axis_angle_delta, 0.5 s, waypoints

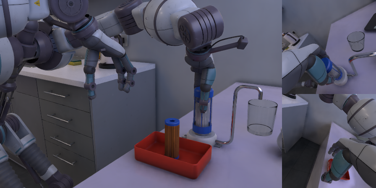R 594 -214 192, -1 0 -100, 45 89 0, 85, tips 21 5 154, 30 111 155, 6 111 155. L 837 -75 130, 0 -1 -100, 15 -99 1, 49, tips 21 -20 153, 30 -92 155, 6 -88 155. Camera 906 -807 367, -33 90 -28, 94 34 -2

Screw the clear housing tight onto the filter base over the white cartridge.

right position: 0.0 0.0 0.0; gripper: 8.5; thumb: 0.0 0.0 0.0; index: 0.0 0.0 0.0; middle: 0.0 0.0 0.0
left position: 0.1 -0.1 0.0; rotation: -0.01 -0.01 -1.00 44.1; gripper: 3.0; thumb: 0.3 -4.0 -1.0; index: -0.1 2.8 -0.7; middle: 0.1 1.4 -0.5
